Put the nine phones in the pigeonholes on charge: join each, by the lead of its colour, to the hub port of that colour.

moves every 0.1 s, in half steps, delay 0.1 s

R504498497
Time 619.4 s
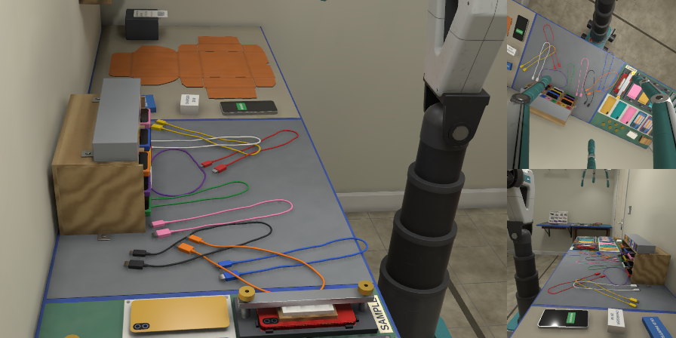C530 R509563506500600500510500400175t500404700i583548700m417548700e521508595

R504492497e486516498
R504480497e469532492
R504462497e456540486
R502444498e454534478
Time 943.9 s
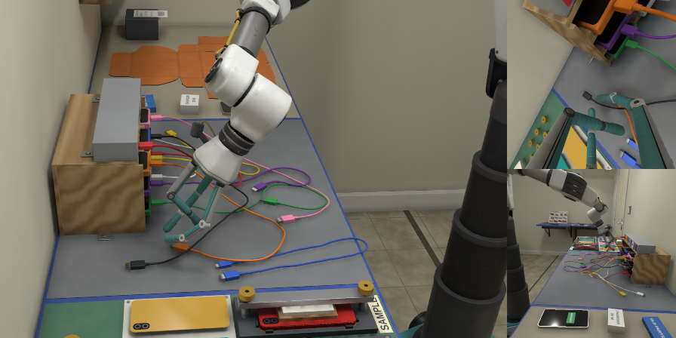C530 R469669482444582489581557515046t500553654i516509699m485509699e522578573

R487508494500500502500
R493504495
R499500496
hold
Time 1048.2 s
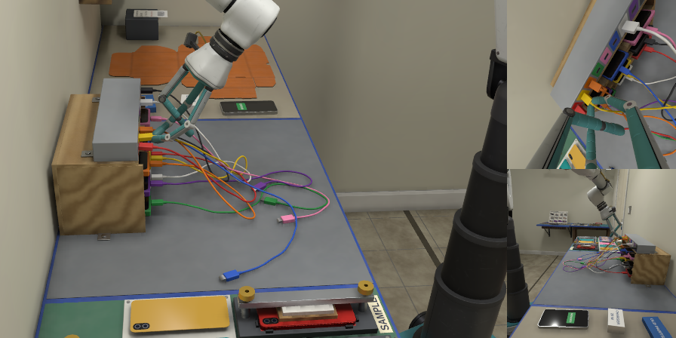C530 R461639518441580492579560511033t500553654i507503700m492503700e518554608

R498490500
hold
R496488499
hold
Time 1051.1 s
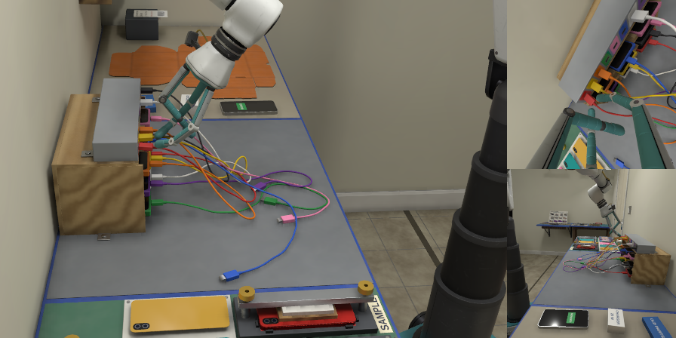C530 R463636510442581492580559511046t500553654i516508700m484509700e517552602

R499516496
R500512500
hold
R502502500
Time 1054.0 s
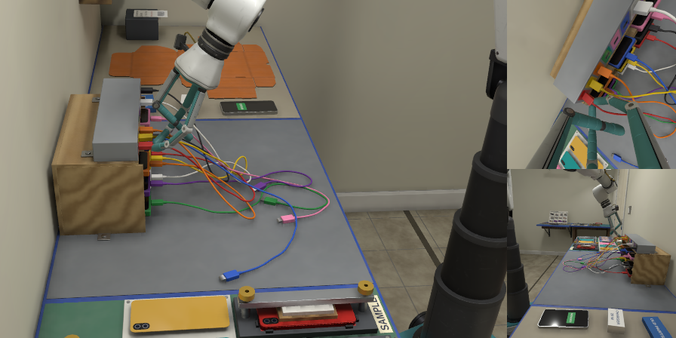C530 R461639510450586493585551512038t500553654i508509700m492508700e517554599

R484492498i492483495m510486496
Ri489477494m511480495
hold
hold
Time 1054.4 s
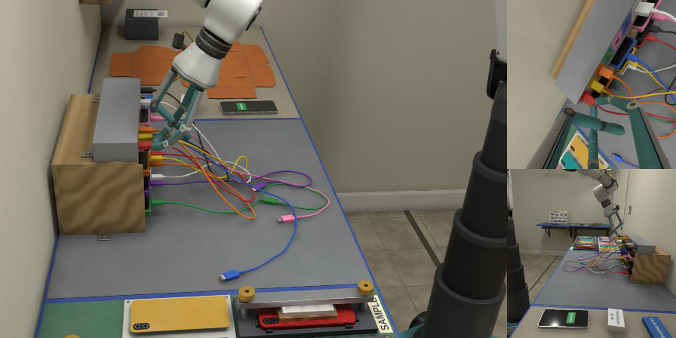C530 R461638510450587493586550512037t500553654i509508700m494508700e517554599

hold
R480492499
Ri495495498m501495498
R482494499i492492497m501492497
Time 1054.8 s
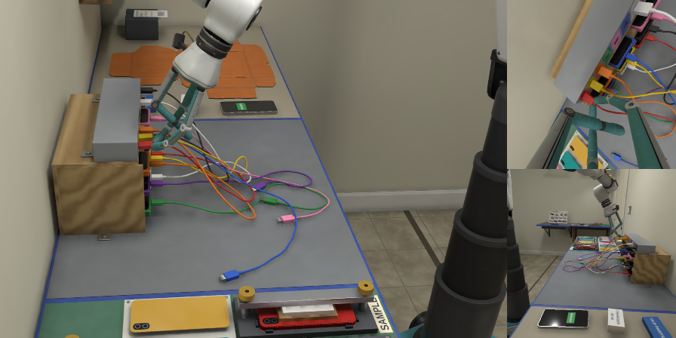C530 R462638510451587493586550512036t500553654i509507701m494507701e517554599

R488496500i490488495m502488495
R500500500i488480493m504480494
R506500501i488475492m507475493
R510500501499500504500i489473491m510474493
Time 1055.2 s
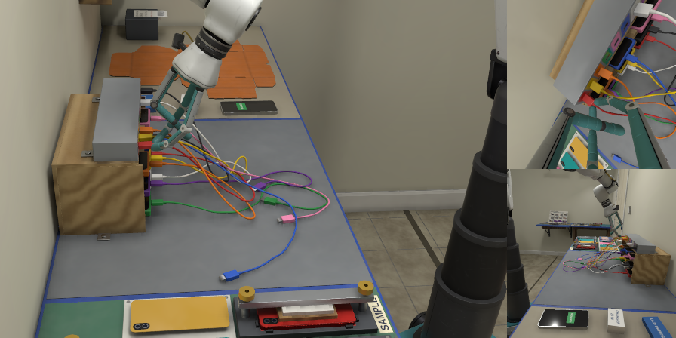C530 R461639510450587493586550512036t500553654i506507700m491506699e517554599

R508498499
R506494499
hold
hold
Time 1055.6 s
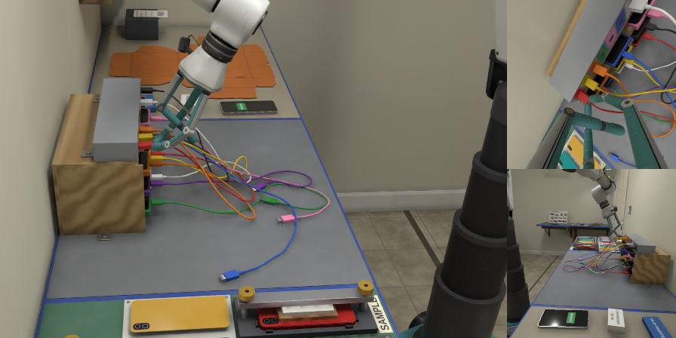C530 R464640511450586493585550512035t500553654i507495699m492495699e517554600

R496488499
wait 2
Ri512507500m488507500
Ri509506498m491506498
Ri509505497m491505497
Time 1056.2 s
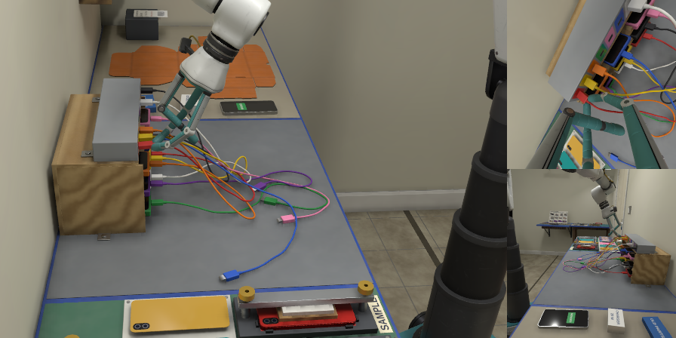C530 R464640511450586493585551512035t500553654i508495698m491495698e517554600

Ri508506500m493506500
Ri502507502m499506502
Ri498506503m502506503
Ri496504502m504504502
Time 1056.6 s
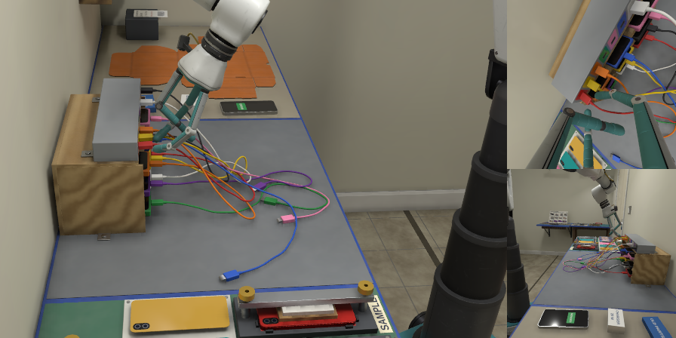C530 R463639510449586493585552512050t500553654i520504697m480504697e517554600

Rm503502501
hold
Rm501501500
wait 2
R506492499
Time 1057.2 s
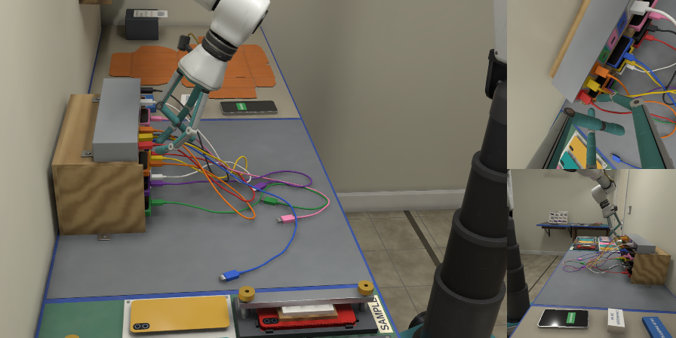C530 R463639510449586493585552512046t500553654i516508699m485509699e517554600

R510486501
R520476501
R535470503
R567468504500498500500
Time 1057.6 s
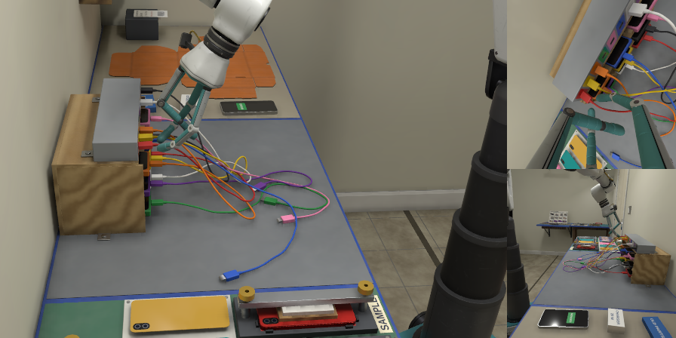C530 R464637511449586493585552512046t500553654i516508699m485509699e517553601

R599472500500496502500e502486516
R621496486500492502500e500496502
R629522471501488504500e498506484
R627550457501484504500
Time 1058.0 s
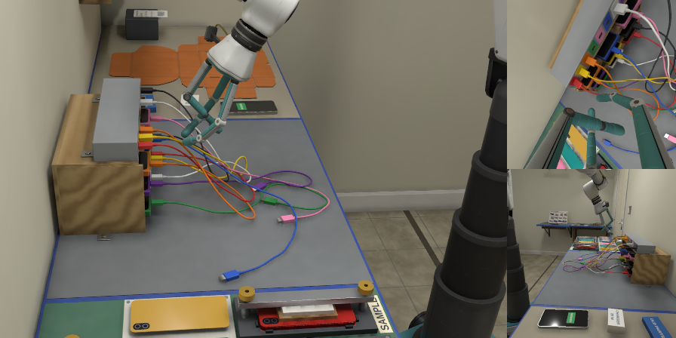C530 R477634510448585491584552514046t500553654i516508699m485509699e517551603

R624564448499480504500
R621570444499480504500
R617574442499480506500
R602578439499482506500
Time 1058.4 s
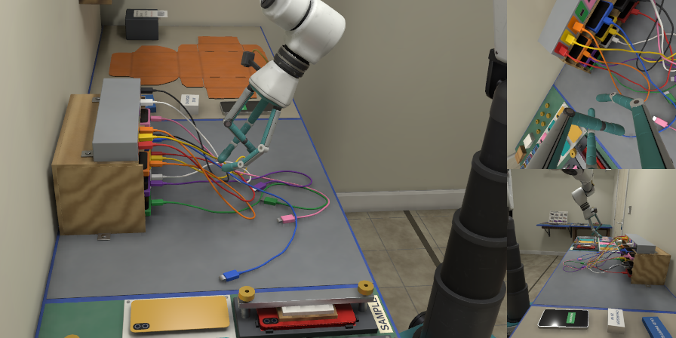C530 R495644502447584486581554521046t500553654i516508699m485509699e517556597

R585582433499482504500e508554428
R560584429499486504500e511554426
R538582428498488502500e514550429
R520576430
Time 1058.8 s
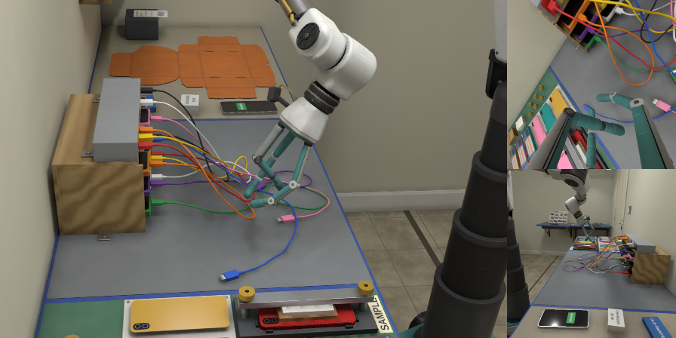C530 R508658490447582481577557528046t500553654i516508699m485509699e518566582

R509568438
R503556449500496502500
R502544459
R502530469
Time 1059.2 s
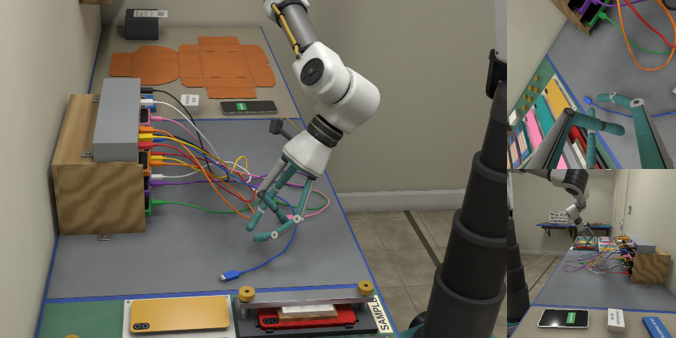C530 R509667482447582480576557530046t500553654i516508699m485509699e520571575

R503522477498498500500
R502514486
hold
hold
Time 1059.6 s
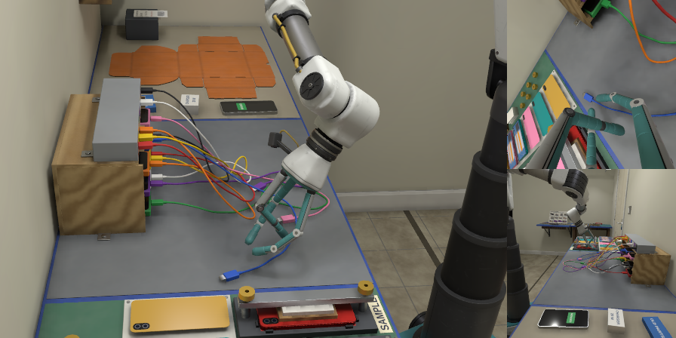C530 R508671479447582479576557530046t500553654i516508699m485509699e521574572

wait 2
R495506491500494500500
R485514482500490500500
R472524472500484500500
R465530467500482500500
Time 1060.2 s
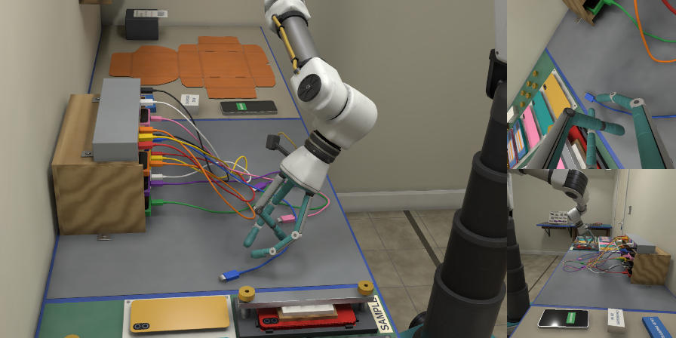C530 R507672478447582477575557532046t500553654i516508699m485509699e521574571

R467536468500482502500
R474538475500486502500e506510489
R486536484500490500500
R493530491
